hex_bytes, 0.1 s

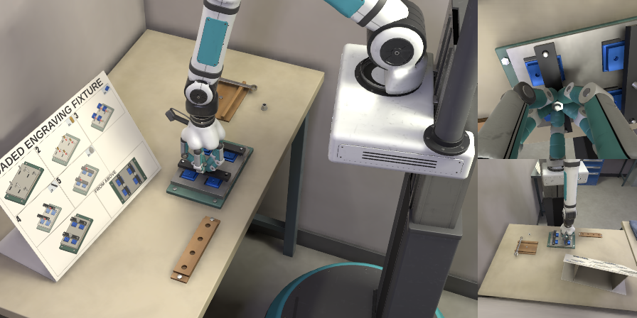R -75 1302 1313, 0 100 0, 100 0 4, 10, tips 0 -12 145, 12 -4 144, 8 10 145, -8 11 145, -11 -4 145. Base. Camera 1364, 1 70 72, 100 -1 0

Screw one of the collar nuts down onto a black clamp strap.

7FF8047FB8017FF7D8FFF8007DF80F8207EE81382582181A7E68338217D17FB822800800800
